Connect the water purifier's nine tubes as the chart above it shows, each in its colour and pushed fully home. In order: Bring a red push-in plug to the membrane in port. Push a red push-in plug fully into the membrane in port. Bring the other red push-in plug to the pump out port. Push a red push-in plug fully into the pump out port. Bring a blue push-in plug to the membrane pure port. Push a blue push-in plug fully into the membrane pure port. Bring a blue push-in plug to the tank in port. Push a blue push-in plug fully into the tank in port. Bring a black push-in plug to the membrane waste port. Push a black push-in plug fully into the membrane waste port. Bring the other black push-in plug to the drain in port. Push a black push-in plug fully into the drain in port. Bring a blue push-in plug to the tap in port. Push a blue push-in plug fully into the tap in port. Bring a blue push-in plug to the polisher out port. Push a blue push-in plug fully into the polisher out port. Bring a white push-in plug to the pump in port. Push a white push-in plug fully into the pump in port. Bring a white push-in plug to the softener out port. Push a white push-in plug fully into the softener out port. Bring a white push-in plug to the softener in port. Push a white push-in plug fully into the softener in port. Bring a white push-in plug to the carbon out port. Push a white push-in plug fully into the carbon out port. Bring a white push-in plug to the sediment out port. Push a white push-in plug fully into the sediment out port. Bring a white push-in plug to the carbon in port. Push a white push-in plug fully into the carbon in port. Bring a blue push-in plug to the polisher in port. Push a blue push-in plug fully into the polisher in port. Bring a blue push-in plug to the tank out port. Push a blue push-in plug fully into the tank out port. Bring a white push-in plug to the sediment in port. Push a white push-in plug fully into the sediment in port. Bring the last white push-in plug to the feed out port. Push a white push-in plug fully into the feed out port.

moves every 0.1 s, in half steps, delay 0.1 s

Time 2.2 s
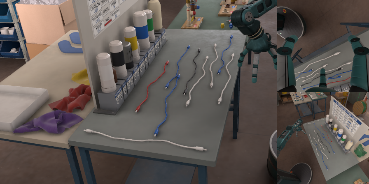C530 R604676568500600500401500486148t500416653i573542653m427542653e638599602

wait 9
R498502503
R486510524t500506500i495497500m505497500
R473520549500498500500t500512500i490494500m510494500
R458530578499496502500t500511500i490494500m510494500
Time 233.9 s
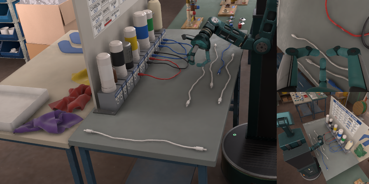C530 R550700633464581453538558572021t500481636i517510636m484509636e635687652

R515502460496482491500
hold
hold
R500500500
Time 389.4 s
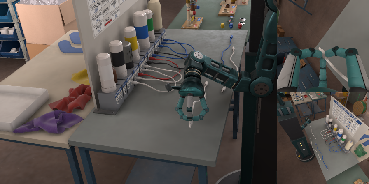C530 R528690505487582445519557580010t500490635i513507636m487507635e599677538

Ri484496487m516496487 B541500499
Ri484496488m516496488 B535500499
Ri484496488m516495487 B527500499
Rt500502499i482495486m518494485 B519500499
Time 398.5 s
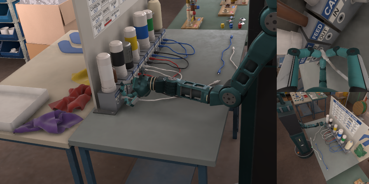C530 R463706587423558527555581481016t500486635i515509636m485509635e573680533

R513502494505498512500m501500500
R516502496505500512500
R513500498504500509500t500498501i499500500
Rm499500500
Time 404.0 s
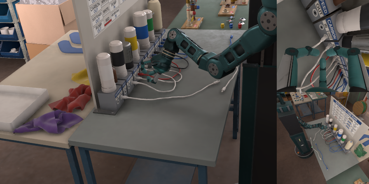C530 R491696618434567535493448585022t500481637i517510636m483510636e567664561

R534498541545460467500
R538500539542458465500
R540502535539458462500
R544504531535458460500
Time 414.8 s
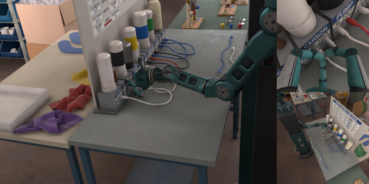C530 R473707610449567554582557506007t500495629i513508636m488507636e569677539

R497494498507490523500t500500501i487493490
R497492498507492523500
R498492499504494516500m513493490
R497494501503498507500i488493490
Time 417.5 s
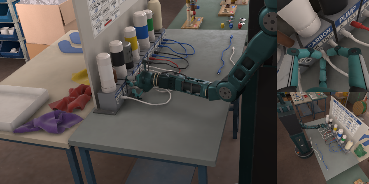C530 R471706609434551555568571516021t500485632i518510636m483510637e572678539

R515500498505490512500i499499500
R510500499502494508500
hold
hold
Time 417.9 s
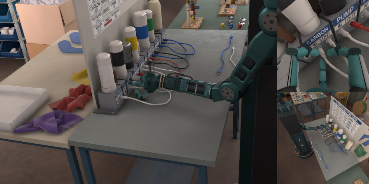C530 R474705609426544551561576522023t500481636i517510636m482510637e575679539

R500500500
Rt500502501i498499501m503498500
Rt500505501i496498501m505497500
Rt500505500i496498500
Rt500505500i495497500m505497500
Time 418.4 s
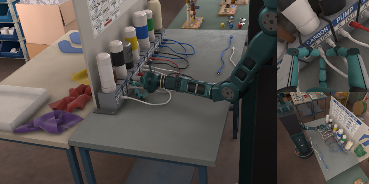C530 R474705609426544551561576522020t500482637i516509637m484509637e575679539

Rt500504500i495497500m505497500
Rt500504500i495497500
Rt500501498i497498497m503498497
Rt500507494i489494491m511493491
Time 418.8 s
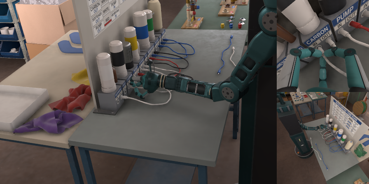C530 R474706609426544551561576522009t500488637i511507638m489507638e575679539

Rt500512491i483490485m517490485
Rt500513491i481489483m520489483
Rt500514490i479488481m521488481
Ri480488481m521488481
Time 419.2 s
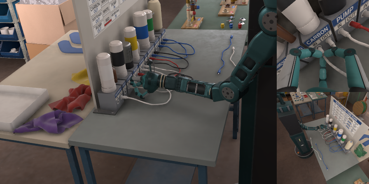C530 R474705609426544551561576522008t500489635i511506637m489507638e575679539

Rt500513491i481489482m520489482
R493500503t500511493i482489484m519489483
R489500503i482490484
R484498504t500510494i482490485m518490484
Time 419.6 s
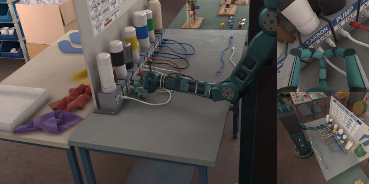C530 R474706609426544551561576522007t500490634i511506638m489507638e575679539

R480498507
R474498508
R472500509
R474500508502498501500t500509496i481489483m520488483
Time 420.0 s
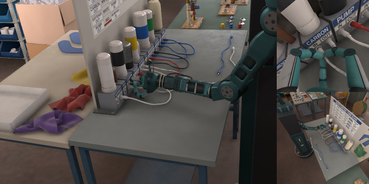C530 R473706609427545551561576522007t500492631i512507638m488507638e573678540

Rt500510495i479488480m522487480
Rt500511495i478487479m523487479
hold
Ri477487478m524486478
hold
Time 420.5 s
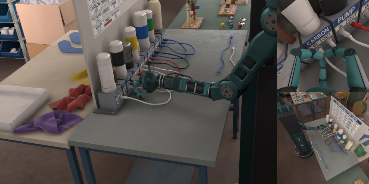C530 R473706609426544551561576522007t500492631i512507638m488507638e573678541

Rt500512494i476486476m525486476
R482498503t500513493i475485474m526485474
R483500501i474485474
R477500503t500514492
R471498506
R471498506
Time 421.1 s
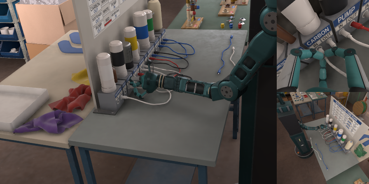C530 R473706609427544552561576522007t500492631i512507638m488507638e573678540

hold
R475500506
Rt500509496i474485473m527484473
hold
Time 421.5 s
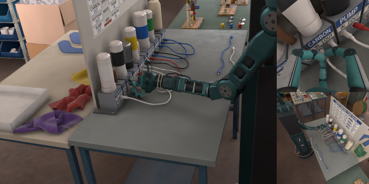C530 R472705609427544552561576522005t500497627i512507638m487507638e572677541

hold
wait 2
R478502506
R475502506
R475502506
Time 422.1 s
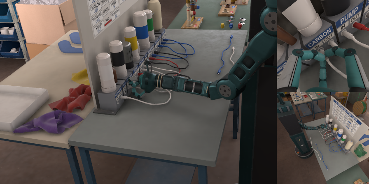C530 R471705609427544552562576522005t500497626i512507638m487507638e571677541

Rt500507500
hold
hold
hold
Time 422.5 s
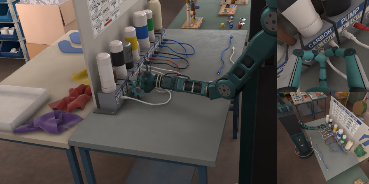C530 R471705610427545552562575522004t500498625i512507638m487507638e571676542

R488502505500498500500t500503500i485491488m516491488
R496500502500500500500t500500499i499500500m501500500
R498500503t500499500i501500500m499500500
Rt500498500i501501500m499501500
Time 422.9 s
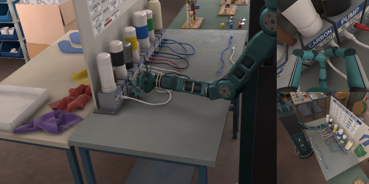C530 R471705609428545552562575522004t500498625i513507638m487507638e571677541

Rt500497502i502501500m498501500
Rt500497501i502501500m498501500
Rt500490505i506504499m495503499
R502502501t500488508i506504499m496503498
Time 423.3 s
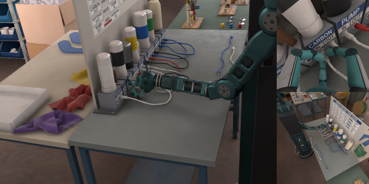C530 R470705610427545552562575522009t500495626i514508638m484509639e571677541

R508502498t500489508i506504498m497501498
R515504495499498502500t500493506m500500499
R516502493t500496503
R516502493t500497502i501500500
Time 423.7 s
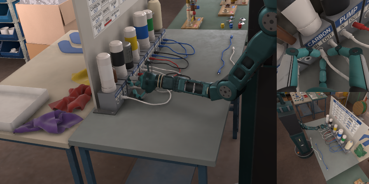C530 R472706609426544551561576522024t500483635i520511636m482511637e573678540

R510502494
Ri499499501
hold
R500500500i498499501
Ri498499500
Rt500502501i497498500m503498500
Rt500504501i495497500m505497500
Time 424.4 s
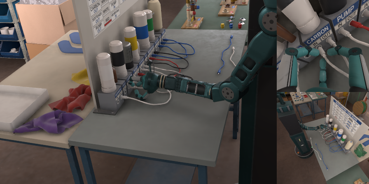C530 R474706608426544551561576522025t500480636i519511637m482510637e575679539

Rt500504500
Rt500504500i495497500m505497500
Rt500504500i495497500m505497500
Rt500504500i495497500m505497500
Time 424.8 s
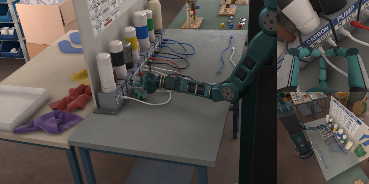C530 R474706608426544551561576522015t500484637i514508637m487508637e575679539

Rt500504500i498499500
Rt500504497i493496495m507496495
Rt500509493i486492488m514492488
Rt500511491i483490486m517490486
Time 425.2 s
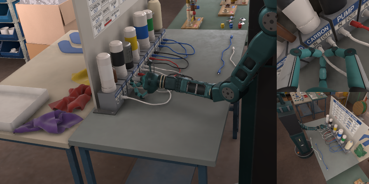C530 R474706608426544551561576522009t500489636i512507638m489506638e575679539

Rt500510493m516491487
hold
R499500502i484491487
hold
Rt500508495m515491487
R493500503i485491487
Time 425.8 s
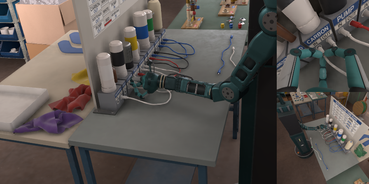C530 R474706608426544551561576522008t500490635i512507638m489506638e575679539

R489500503
R485500505
R482498508
R477498507t500508496i483490486m516491486
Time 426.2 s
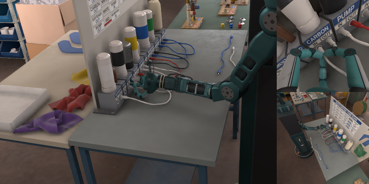C530 R474706608427544551561576522007t500490634i512507638m489506638e574678540

R474498508t500508496i482490485m518490485
R474498508t500510495i480489483m519489483
Rt500511494i479488481m521488481
R476498509i478487480m522487480
